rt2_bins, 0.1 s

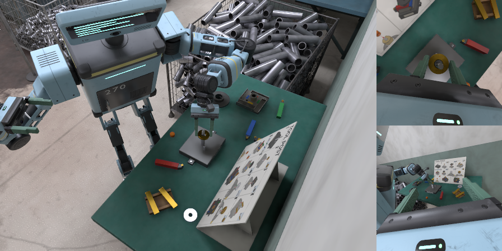R 290 -331 354, 52 85 -7, 85 -53 1, 110. L 450 192 109, 42 -28 -87, -54 -84 1, 49. Base. Camera 1042 -206 1003, -56 31 -76, 49 87 -1

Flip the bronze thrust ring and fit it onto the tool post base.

0 128 128 128 128 128 128 0 127 128 120 128 128 128 165 128 128 128
